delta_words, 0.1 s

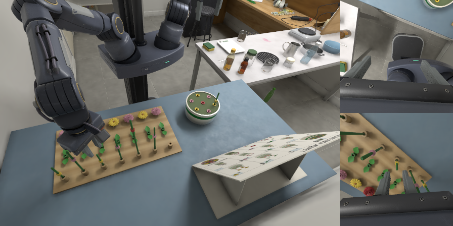R -211 478 245, 0 100 0, -41 0 -91, 26. L 191 281 839, 0 100 0, -81 0 -59, 110. Camera 632, 4 76 64, 100 -6 0

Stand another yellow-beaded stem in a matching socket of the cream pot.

R down 4 tipaway 0 L right 0 tipaway 0
